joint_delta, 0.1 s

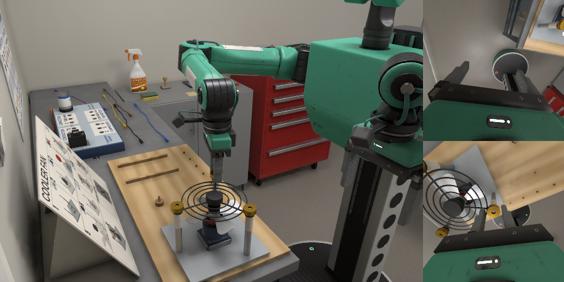R joints 96 17 -92 94 -84 89 -87, 564 11 157, 0 0 -100, -27 -96 0, 37. L joints 112 73 -90 123 107 -104 52, 436 356 264, 0 0 -100, 0 -100 0, 110. Torso joints 618. Base. Camera 903 650 605, -41 -80 -44, -89 45 1

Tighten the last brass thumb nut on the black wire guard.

R500499500499500501501500 B500500500
